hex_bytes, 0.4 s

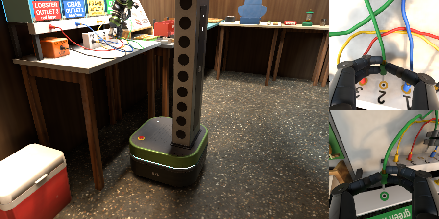R -293 152 1906, -27 95 -14, -27 -21 -94, 6, tips 0 -12 125, 12 10 130, -12 11 130. L -331 256 1697, -8 98 20, -43 14 -89, 5, tips 0 10 125, 12 -11 131, -12 -13 130. Base. Camera 1108, 0 42 91, 100 -1 0

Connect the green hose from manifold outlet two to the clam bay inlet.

7987F6823800800800FFF80080080080080080080080080079680A8657FC8147FCFFF8008238258007E081A8007F3807800800800
